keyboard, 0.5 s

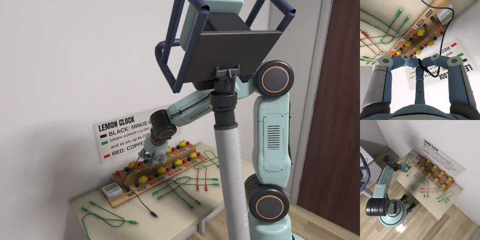R -133 433 781, -28 77 58, -73 -56 39, 9, tips 0 -12 132, 11 6 132, -11 6 132. Base. Camera 697, -1 34 94, 100 4 0

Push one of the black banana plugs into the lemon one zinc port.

> a61 f94 w69 i2 e3 j15 x9
